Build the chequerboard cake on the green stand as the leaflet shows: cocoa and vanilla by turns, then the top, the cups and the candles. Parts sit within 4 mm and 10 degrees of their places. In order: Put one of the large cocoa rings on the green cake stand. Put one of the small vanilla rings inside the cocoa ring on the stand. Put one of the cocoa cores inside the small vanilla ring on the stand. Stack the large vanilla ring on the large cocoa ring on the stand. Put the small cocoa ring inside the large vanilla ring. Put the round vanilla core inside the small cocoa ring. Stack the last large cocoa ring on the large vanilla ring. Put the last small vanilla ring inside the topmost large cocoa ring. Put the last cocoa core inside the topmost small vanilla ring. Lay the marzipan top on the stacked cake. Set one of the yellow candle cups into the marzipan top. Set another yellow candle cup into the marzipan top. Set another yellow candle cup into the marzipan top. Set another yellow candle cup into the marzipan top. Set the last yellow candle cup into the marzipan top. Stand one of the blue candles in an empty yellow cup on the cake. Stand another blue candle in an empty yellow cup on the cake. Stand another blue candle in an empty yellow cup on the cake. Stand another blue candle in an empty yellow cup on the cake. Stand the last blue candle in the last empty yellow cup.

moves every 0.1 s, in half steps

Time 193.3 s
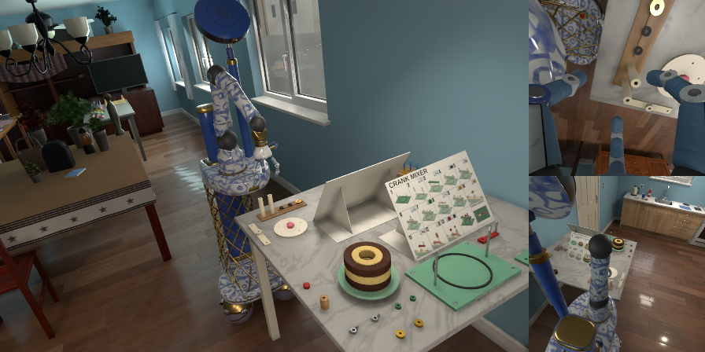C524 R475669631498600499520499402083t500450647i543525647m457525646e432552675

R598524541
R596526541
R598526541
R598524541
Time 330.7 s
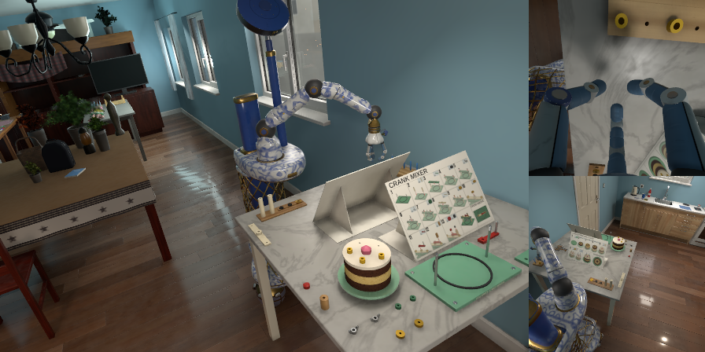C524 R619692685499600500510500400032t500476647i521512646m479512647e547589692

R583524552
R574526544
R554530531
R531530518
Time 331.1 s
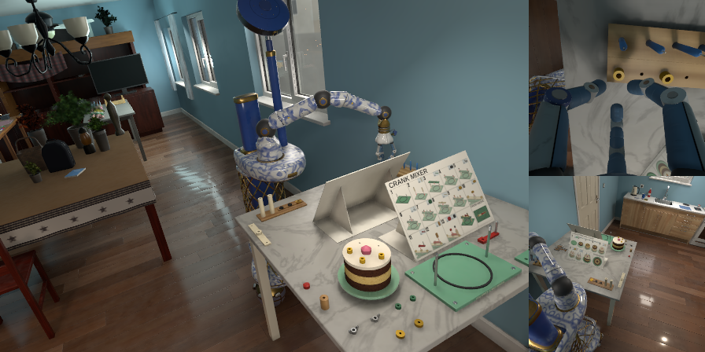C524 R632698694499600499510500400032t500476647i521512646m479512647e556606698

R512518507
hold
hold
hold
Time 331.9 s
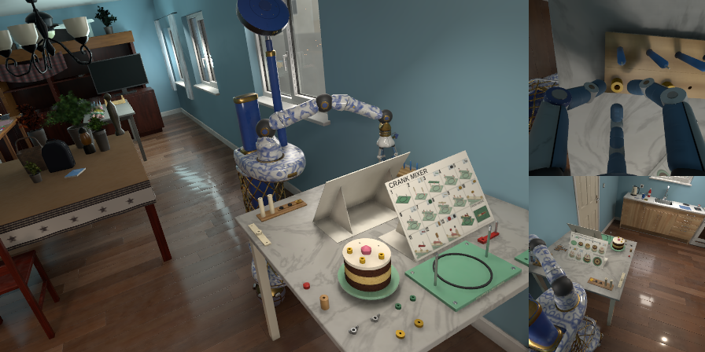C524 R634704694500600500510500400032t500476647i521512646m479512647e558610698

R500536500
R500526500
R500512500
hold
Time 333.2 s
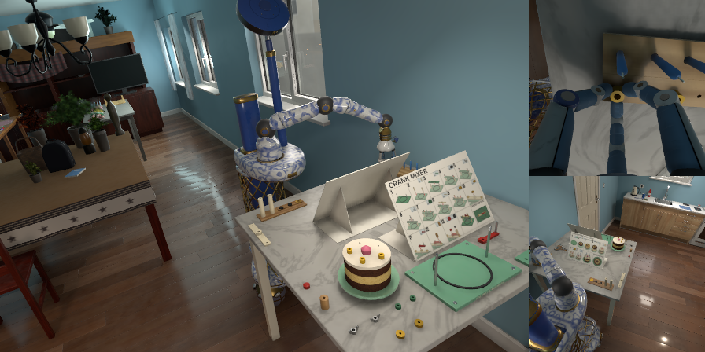C524 R634708694500600500510500400015t500485646i514508646m487508646e559614698

Rt500506499i493496498m507496498
Rt500509497i489494495m510494495
R498496500t500510496i488493494m512493494
R498482498
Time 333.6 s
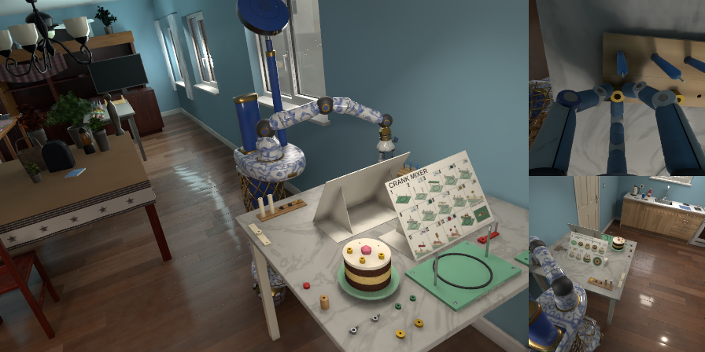C524 R634708694500600500510500400013t500487647i513508647m488507646e559614698

R492466492
R471458476500502500500
R450460455500504500500
R435464439502504500500
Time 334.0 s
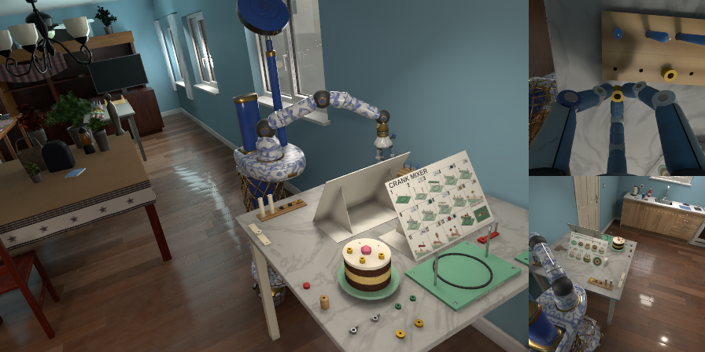C524 R628700689501600499508499400012t500487647i513508647m488507647e555602695

R424468432502504502500
R420472430500506502500
R420472428
R420474430500504502500
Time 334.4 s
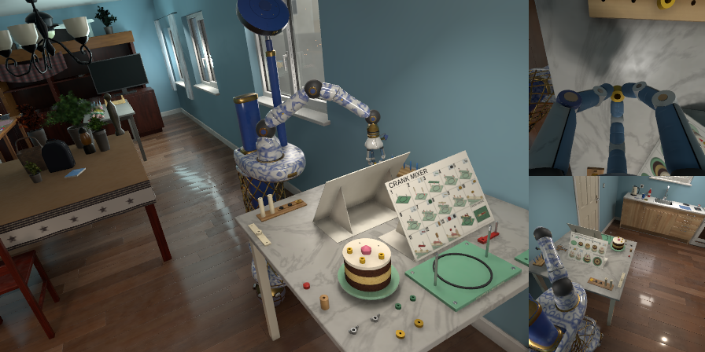C524 R612694673501600500505500400012t500487647i513508647m488507647e544587687

R420474430500506502500
R420474428500506502500
R420474428500504502500
R422474428500504502500
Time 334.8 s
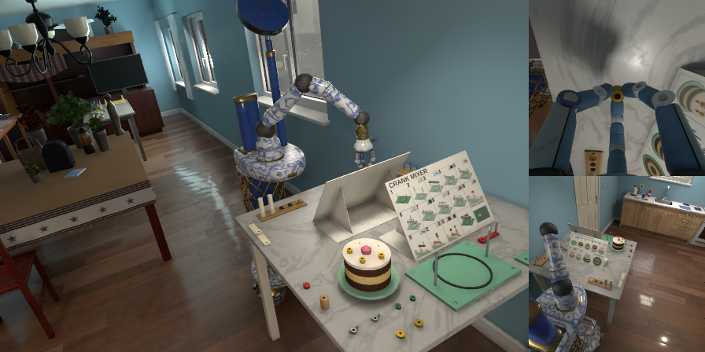C524 R595688657501600500501500400012t500487647i513508647m488507647e533577681

R422474428500504502500m510492494
R420474428500506502500
R420474428
R420474430500504502500
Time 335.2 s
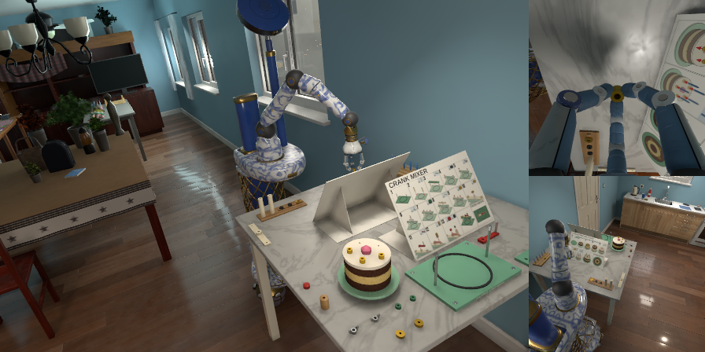C524 R578683642501600500498500400012t500487647i513508647m488507647e522571676

R420474430500506500500
R422474430500506500500
R422474430500504502500
R426476432500504502500
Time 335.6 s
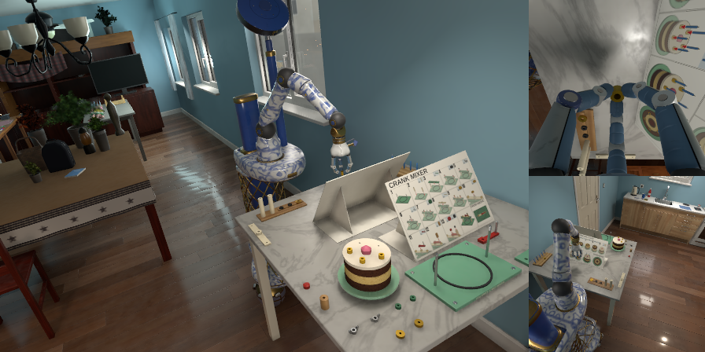C524 R561677626501600501494501400012t500486647i513508647m488507647e513567672

R431478438500504502500
R445482453
R464488468500502500500t500509495i490493494
R481494485
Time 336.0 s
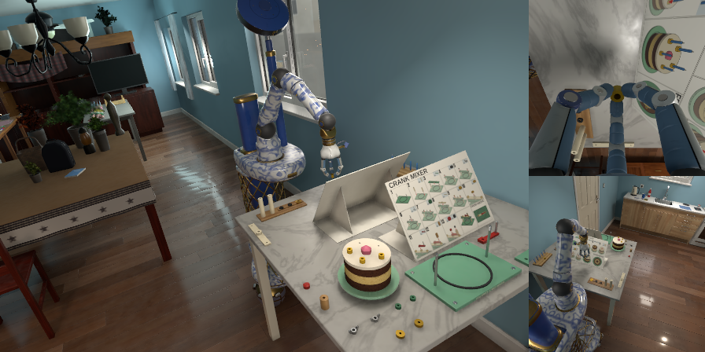C524 R549673615501600501492501400012t500486647i513508647m488507647e507566669

hold
R500500500
hold
hold
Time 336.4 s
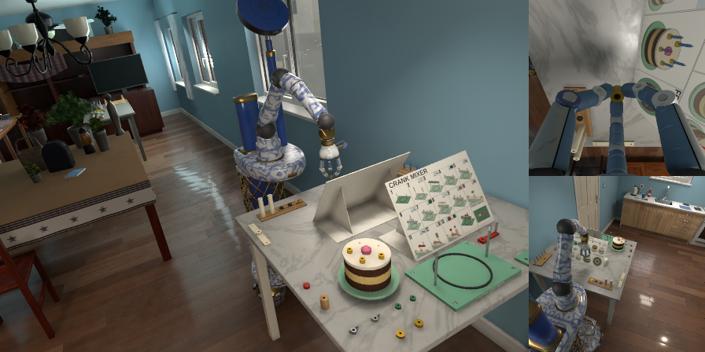C524 R548673615500600501492501400012t500486646i513508646m488507647e507566669

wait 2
B499497504
B498492508
B496488512
B495484517
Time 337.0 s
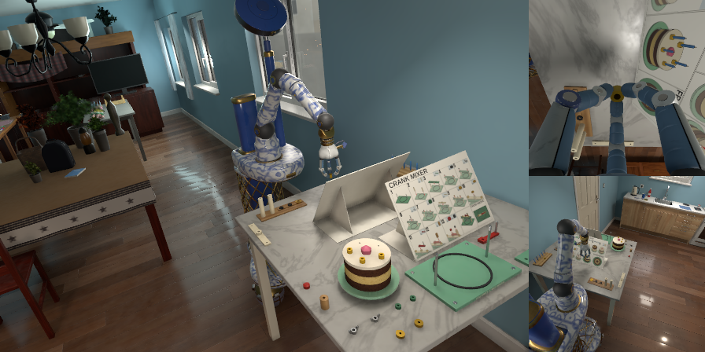C524 R547673616500600501494501400012t500486646i513507646m488507647e505566669

Ri491493495 B494480521
B493477525
B492473529
B491469533
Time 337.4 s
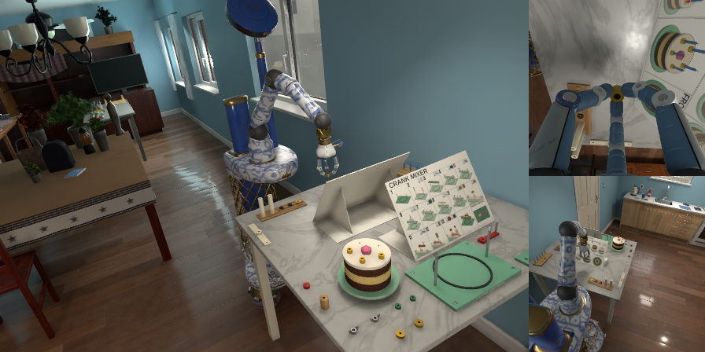C524 R545673620500600501501501400013t500486646i513507647m488507647e499566670

B490465536
B489462539
B489460542
B488457545
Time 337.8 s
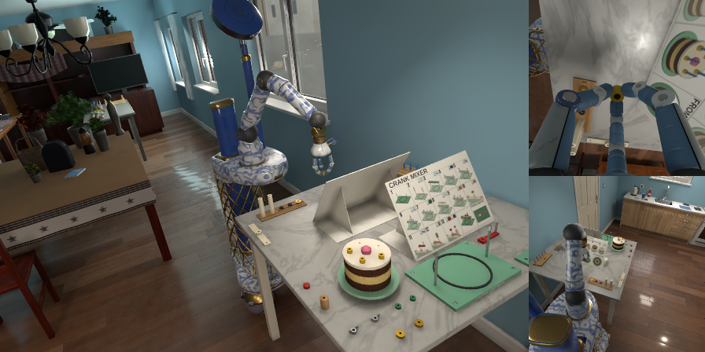C524 R540673626500600501513501401013t500486646i513507647m488507647e488566670

B488454548
B487452550
B486450553
B486449554
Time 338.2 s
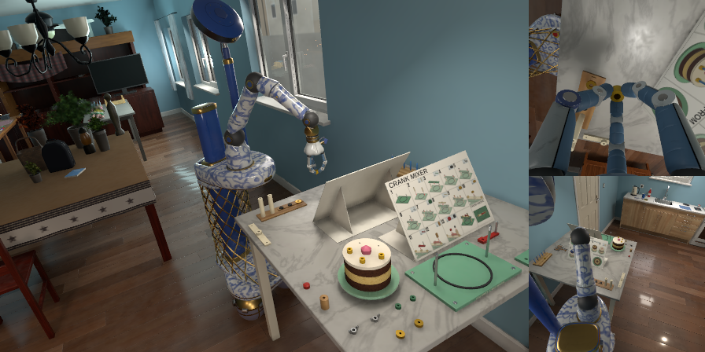C524 R532673633500600501528501404013t500486646i513507647m488507647e474566668

B486447556
B486446556
B486446557
B486445557
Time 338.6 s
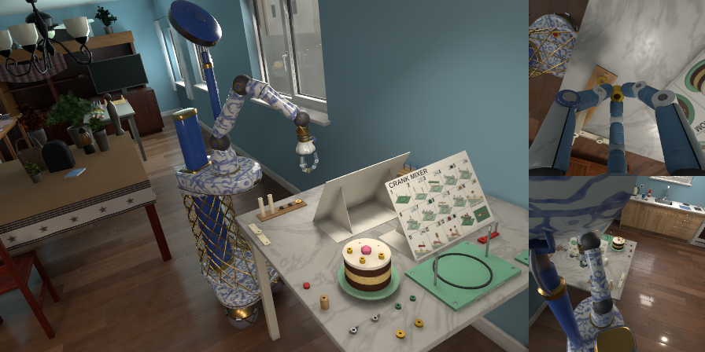C524 R522673639500600501544501410013t500486646i513507647m488507647e459566664

B485444558
B485445558
B486446557
B486446556
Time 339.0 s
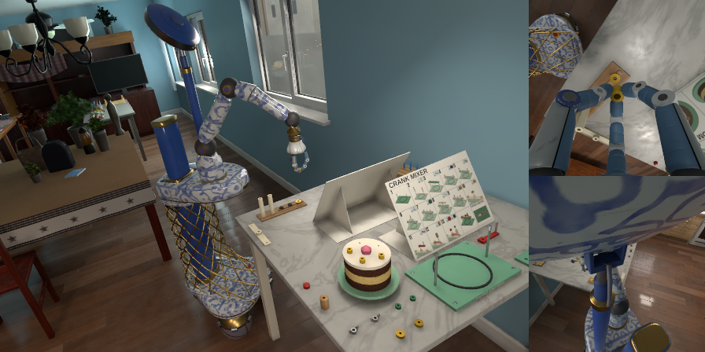C524 R512673643500600501559501419013t500486646i513507647m488507647e445566657

B486447556
B486449553
B487451551
B487453550
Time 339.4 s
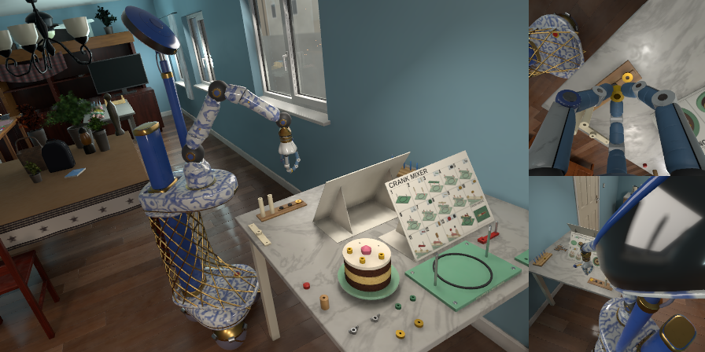C524 R501673646500600501571501430013t500486646i513507647m488507647e433566648

B488455547
B488457544
B489460542
B490464539
